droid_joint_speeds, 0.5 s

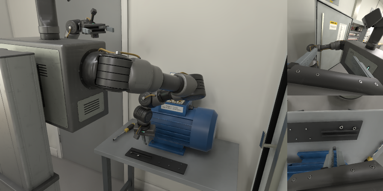R joints 74 27 -115 114 -57 -43 154, 444 -167 89, 32 7 -95, -28 96 -2, 10. L joints 72 29 -24 116 -58 44 -89, 370 61 673, -46 -89 -7, -88 46 -6, 110. Torso joints 778. Base. Camera -394 -632 701, 81 47 -33, 51 -86 2

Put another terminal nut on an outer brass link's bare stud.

[0.57, 0.06, 0.06, 0.40, -0.33, 0.42, -0.23, 0.93, 0.00, 0.00, 0.00, 0.00, 0.00, 0.00, 0.00, 0.00, -0.002, 0.000, 0.000, 0.000]
